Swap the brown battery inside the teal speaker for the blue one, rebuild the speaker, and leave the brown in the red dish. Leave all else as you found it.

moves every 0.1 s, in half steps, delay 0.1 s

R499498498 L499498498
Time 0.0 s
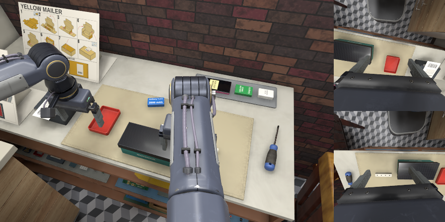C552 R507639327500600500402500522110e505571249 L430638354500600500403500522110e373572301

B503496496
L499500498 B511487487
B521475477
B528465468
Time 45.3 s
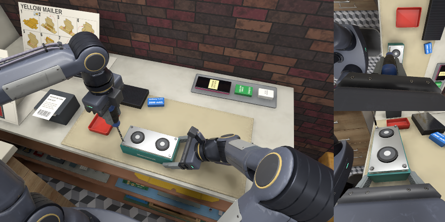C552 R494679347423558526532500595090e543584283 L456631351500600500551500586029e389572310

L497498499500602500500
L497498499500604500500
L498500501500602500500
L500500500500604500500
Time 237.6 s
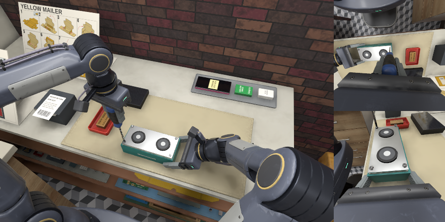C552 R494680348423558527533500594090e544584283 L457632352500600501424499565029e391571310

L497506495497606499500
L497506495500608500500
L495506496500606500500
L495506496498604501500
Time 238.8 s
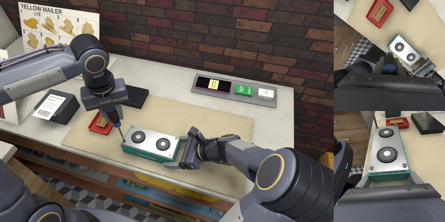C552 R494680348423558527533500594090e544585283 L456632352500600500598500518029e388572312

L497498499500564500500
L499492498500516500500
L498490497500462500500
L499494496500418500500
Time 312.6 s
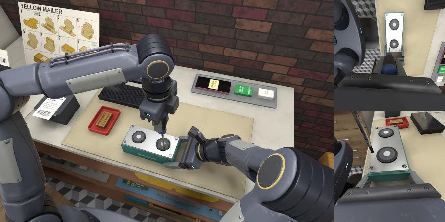C552 R494680348423558527533500594090e544584283 L491628342500600500538500592029e415575326

L520510484500476500500
L522516482500480500500
L514516485502486499500
L506516491
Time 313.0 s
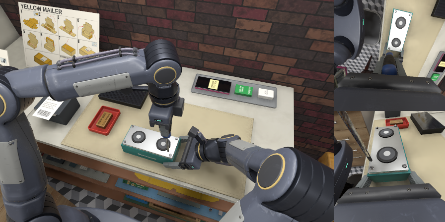C552 R494680348423558527533500594090e544584283 L495630339500600500523500597029e418576326

L501516497499498498500
L497510499
L497508499500500500500
hold
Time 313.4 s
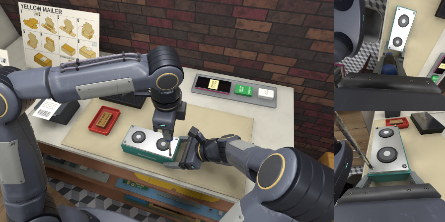C552 R494680348423558527533500594090e544584283 L496632338500600500520500598029e418576326

hold
L497508499500544500500
L497508499500590500500
L497508499500606500500
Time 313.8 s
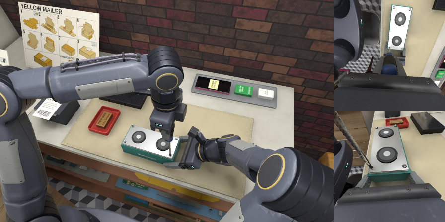C552 R494680348423558527533500594090e544584283 L496632338500600500550500587029e418577328

L498508501500606500500
L500508500500606500500
L500508500500606500500e500520532
L497508499500606500500e497522531
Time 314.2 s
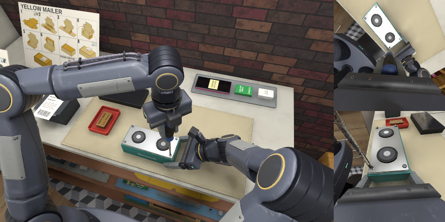C552 R494680348423558527533500594090e544584283 L496632338499600500597501525029e418580333

L498508501499608498500
L498508501499606498500
L500508500500606500500
L499508498500608500500
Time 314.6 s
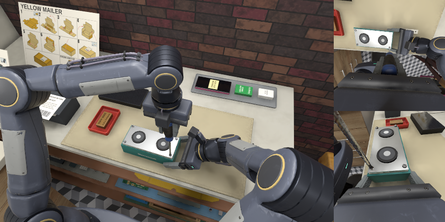C552 R494680348423558527533500594090e544584283 L496632338499600500590501457029e418583337

L500508500499606498500
L500508500499606498500
L500508500499598498500e503528532
L499508498499564498500
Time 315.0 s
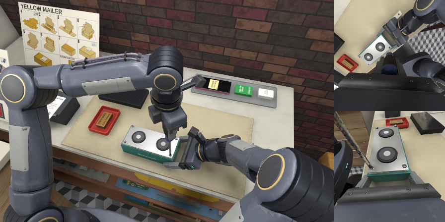C552 R494680348423558527533500594090e544584283 L496632338499600501533501406029e419587342

L499508498499524498500
L499508498
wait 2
L497500499
L497494499499494498500
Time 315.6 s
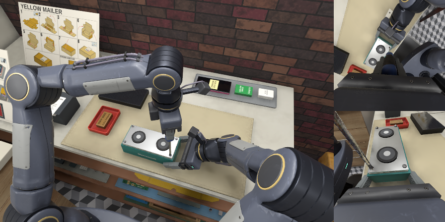C552 R494680348423558527533500594090e544584283 L496632338499600501515501401029e420589344

L497492499499454498500
L496492498500412500500
L498496497502394499500
L499498498502392499500
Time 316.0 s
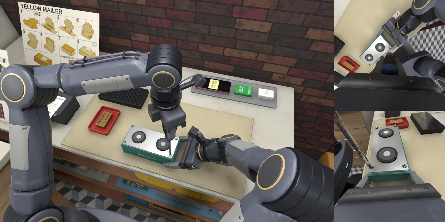C552 R494680348423558527533500594090e544584283 L496631339500600500557500418029e418585340

L499498498500392500500
L499498498500390500500
L498498497502392499500
L496498498500390500500e499486481
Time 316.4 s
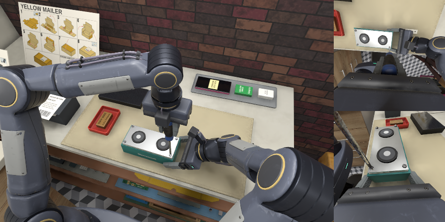C552 R494680348423558527533500594090e544584283 L496631338500600500599500487029e418580334

L499498498500392500500
L499500498500392500500
L499498498502388499500
L499498498502388499500
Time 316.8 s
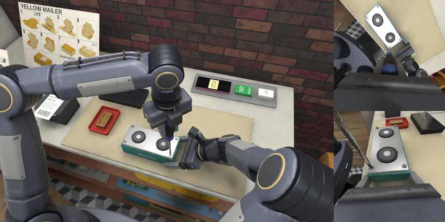C552 R494680348423558527533500594090e544584283 L496631338500600500583500556029e418578331

L499498498500390500500
L499498498499390498500
L499498498499390498500
L499498498500390500500
